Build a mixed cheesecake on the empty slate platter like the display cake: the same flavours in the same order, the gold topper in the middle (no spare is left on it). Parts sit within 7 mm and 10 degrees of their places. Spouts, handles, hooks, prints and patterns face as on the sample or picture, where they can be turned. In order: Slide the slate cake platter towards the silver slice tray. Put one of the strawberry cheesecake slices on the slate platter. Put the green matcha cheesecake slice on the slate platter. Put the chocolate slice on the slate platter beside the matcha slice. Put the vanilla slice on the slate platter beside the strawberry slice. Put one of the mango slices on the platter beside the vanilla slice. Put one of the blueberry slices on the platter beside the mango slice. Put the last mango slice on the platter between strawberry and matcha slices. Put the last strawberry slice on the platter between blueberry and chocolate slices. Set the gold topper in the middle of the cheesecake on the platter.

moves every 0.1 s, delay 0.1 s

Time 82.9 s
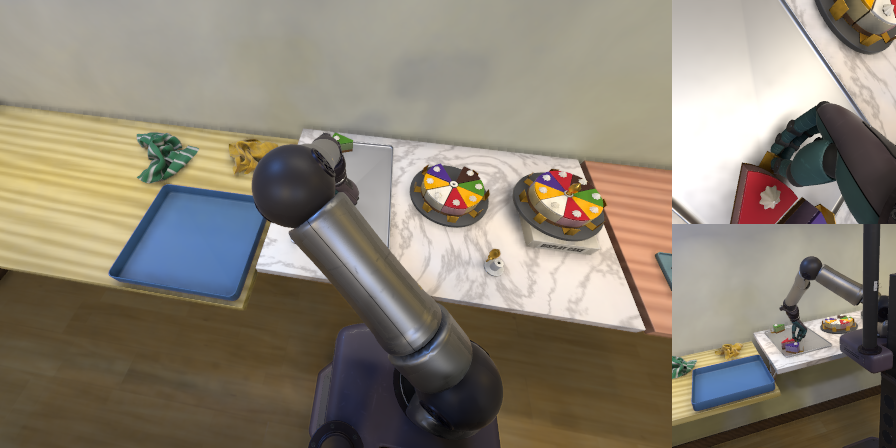C558 R501678380463593495592538513001t515538625i524554625m506554625r490540566l479539560e489567304

Rt501512496i499496498m500498499r500501498l500500498
Rt502519493i498493497m500496497r500500497
Rm499494497r500500497l501500497
Rt502515494i498492497r500500497
R500493499m499493497r500500497l501501497
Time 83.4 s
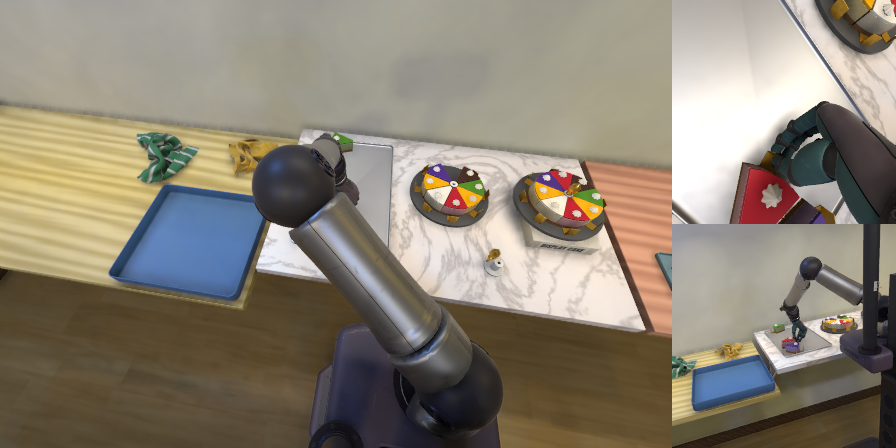C558 R501678380463593495592537513000t515541624i523554625m506554624r490540563l479539557e489567305

R500483499r500500497
R505469501500499500500r500500497l500500498
R512458504500496500500r500501497l500500498
R525454510500491500500
R539457517500486500500t502515494r500501498l500501498
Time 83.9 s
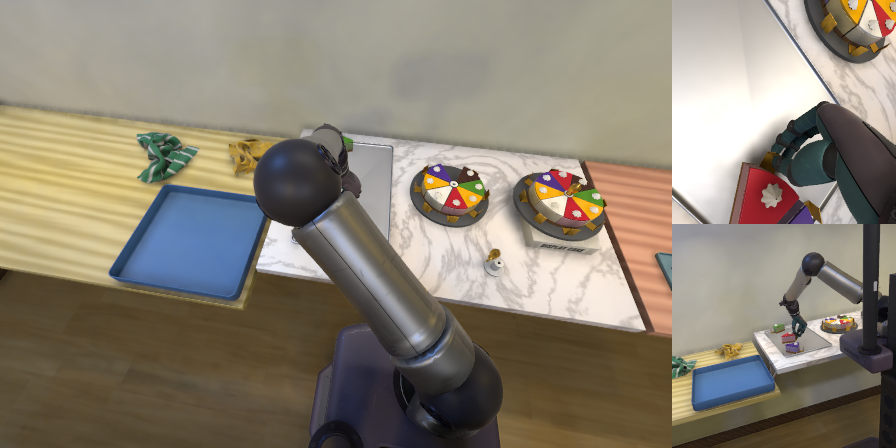C558 R503669380463593494591537516000t515541624i523554625m506553624r490541558l479540553e491563302

R550465523500482500500
R558474527500479500500
R562483528500477500500r500501499l500501499
R564490529500476500500
R564495529500476500500
